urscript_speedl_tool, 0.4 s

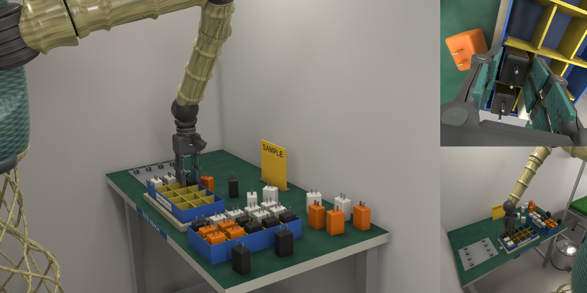R -136 596 1618, -2 100 -1, -88 -2 -48, 40. Base. Camera 674, -2 29 96, 100 5 0

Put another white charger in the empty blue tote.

speedl(in_tool([0.002, 0.001, -0.037, 0.00, 0.00, 0.00]), a=5)
rq_move(178)
set_base([0.000, 0.000, 0.000])
